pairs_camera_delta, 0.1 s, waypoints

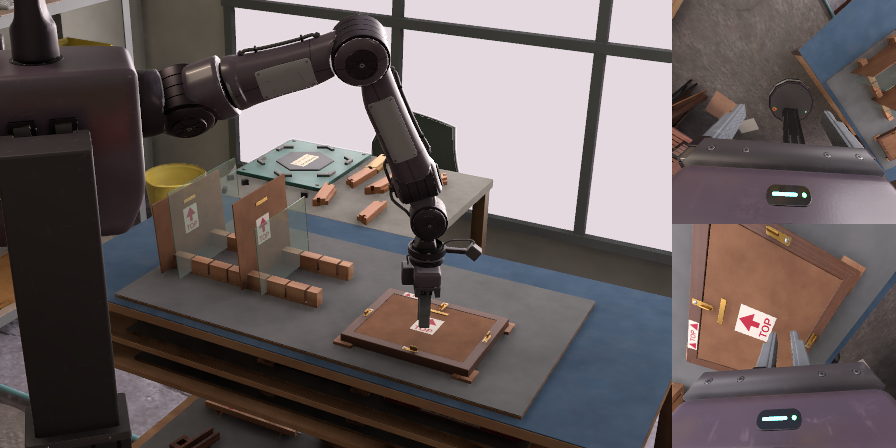R 167 178 1868, 0 91 41, -1 41 -91, 18. L -680 -237 1880, 0 91 41, 96 -11 25, 110. Base. Camera 1005, 0 -91 -41

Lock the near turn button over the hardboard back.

R: position x=-19 y=+23 z=-39 rotation rx=-0.2 ry=+23.0 rz=+10.4 | L: position x=+0 y=+0 z=+0 rotation rx=+0.1 ry=+0.0 rz=+0.0 | base forward=+0 left=+0 turn_left=+0.0
